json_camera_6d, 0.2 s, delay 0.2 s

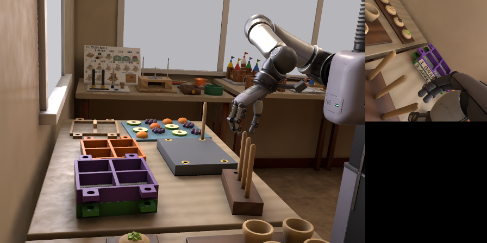R 157 21 955, -7 97 25, -92 3 -38, 25, tips 13 20 105, 20 58 105, 5 58 105, -9 34 55. Base. Camera 420, 7 -97 -25
{"arm": {"position": [0.157, 0.021, 0.955], "rotation": [0.379, 0.259, -0.888, -0.923, 0.034, -0.383], "gripper": 0.025, "thumb": [0.013, 0.020, 0.105], "index": [0.020, 0.058, 0.105], "middle": [0.005, 0.058, 0.105], "ring": [-0.009, 0.034, 0.055]}, "base": [0.000, 0.000, 0.000]}

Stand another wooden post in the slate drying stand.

{"arm": {"position": [0.156, 0.036, 0.960], "rotation": [0.379, 0.259, -0.889, -0.923, 0.034, -0.383], "gripper": 0.008, "thumb": [0.013, 0.030, 0.105], "index": [0.020, 0.049, 0.106], "middle": [0.005, 0.050, 0.106], "ring": [-0.009, 0.034, 0.055]}, "base": [0.000, 0.000, 0.000]}
